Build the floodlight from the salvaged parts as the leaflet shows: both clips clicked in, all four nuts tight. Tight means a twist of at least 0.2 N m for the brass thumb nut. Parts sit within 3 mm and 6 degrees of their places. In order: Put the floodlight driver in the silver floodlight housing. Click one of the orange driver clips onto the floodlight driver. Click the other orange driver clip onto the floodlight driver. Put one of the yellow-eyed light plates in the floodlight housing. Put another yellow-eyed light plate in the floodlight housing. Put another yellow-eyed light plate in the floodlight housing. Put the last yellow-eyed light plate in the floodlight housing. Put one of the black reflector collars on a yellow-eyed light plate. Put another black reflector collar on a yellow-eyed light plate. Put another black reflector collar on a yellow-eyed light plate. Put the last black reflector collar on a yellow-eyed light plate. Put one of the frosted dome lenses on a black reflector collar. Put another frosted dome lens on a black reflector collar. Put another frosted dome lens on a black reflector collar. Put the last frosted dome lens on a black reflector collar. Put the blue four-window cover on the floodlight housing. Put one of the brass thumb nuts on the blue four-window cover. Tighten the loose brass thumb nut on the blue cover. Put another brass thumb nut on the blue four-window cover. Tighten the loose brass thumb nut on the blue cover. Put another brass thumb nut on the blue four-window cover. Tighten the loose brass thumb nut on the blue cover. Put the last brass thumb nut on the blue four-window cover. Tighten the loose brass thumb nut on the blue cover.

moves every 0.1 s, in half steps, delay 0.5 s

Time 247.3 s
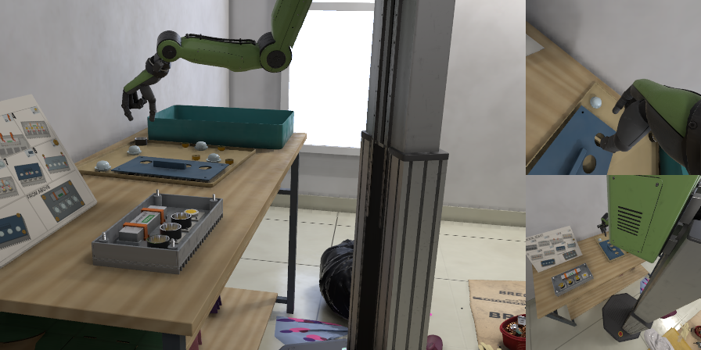C516 R412569638507599512404503528032t515514625i515579625m507543574r490540566e505523639

R470456575504522500500
R472454576504522500500
R474452575502522501500
R477450574502522501500
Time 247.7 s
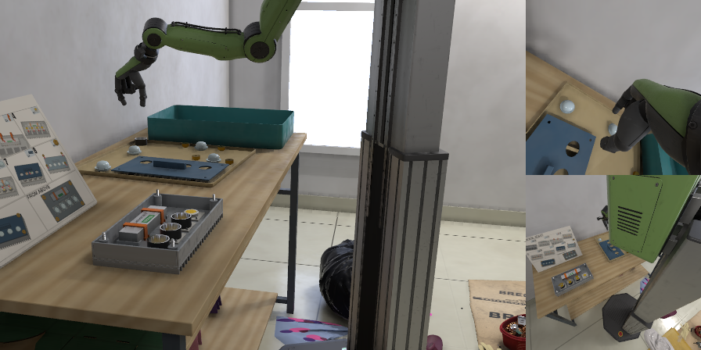C516 R404560654509599514410502544032t515514625i515579625m507543574r490540566e495517644

R479450575502522501500
R483448575501522503500
R486448575501520503500
R491446575500520504500
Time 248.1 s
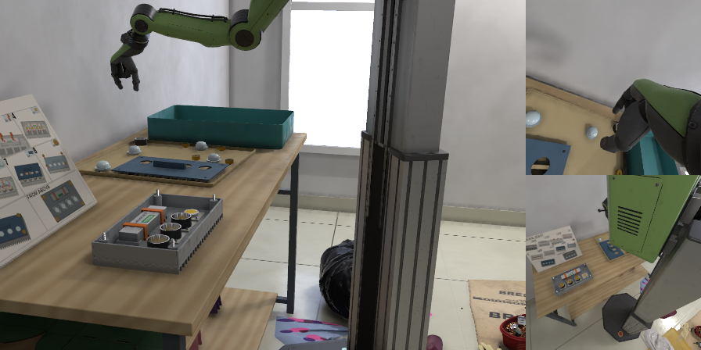C516 R397551670512598514419501558032t515514625i515579625m507543574r490540566e486508649

R493446574498520503500
R496444573497520505500
R498442574497520505500
R501442572496518507500
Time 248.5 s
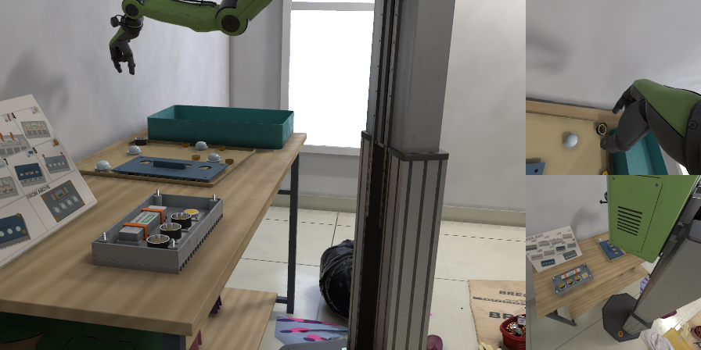C516 R393540686513598512429500570032t515514625i515579625m507543574r490540566e478498653

R505444569496516507500
R508448564496516507500
R510452556495514509500
R510458549498512508500
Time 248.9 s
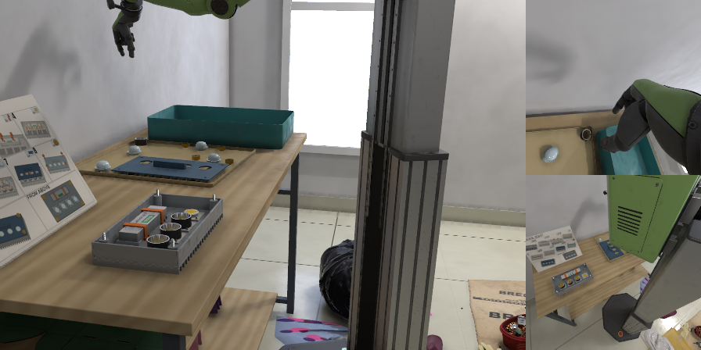C516 R391528702511599508441500580032t515514625i515579625m507543574r490540566e472486657

R509464542498510508500
R508470534496508507500
R508476527497506505500
R505482519500504504500
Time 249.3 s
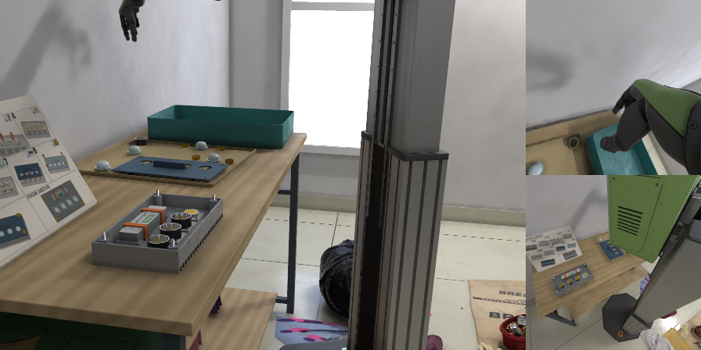C516 R392517715506600503450501587032t515514625i515579625m507543574r490540566e469474661

R504490509
hold
R500498500500500500500
hold
